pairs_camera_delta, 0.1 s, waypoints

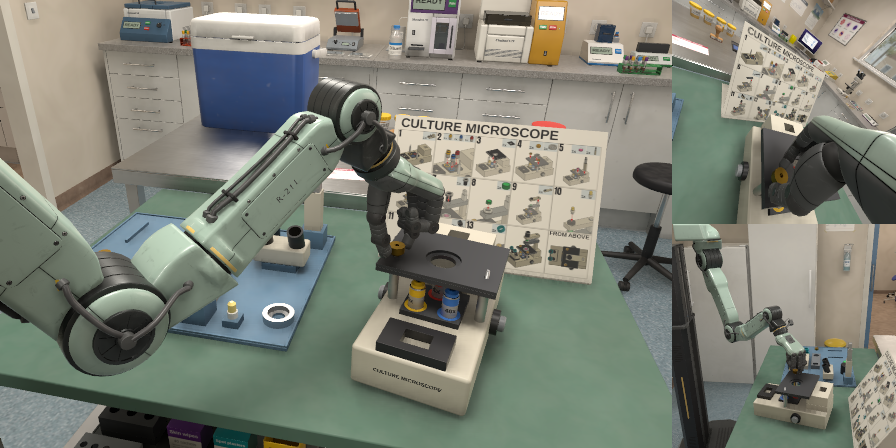R 95 29 814, -1 89 46, 81 -26 53, 13, tips 21 33 148, 21 77 150, 8 53 84, -13 49 75. Camera 561, 3 -89 -45

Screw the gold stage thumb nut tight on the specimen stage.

position x=+0 y=-1 z=+0 rotation rx=-0.5 ry=+0.0 rz=+0.0 grip=-3 thumb thumb_x=-16 thumb_y=+3 thumb_z=+0 index index_x=+14 index_y=-3 index_z=+0 middle middle_x=+0 middle_y=+0 middle_z=-1 ring ring_x=+0 ring_y=+0 ring_z=+0
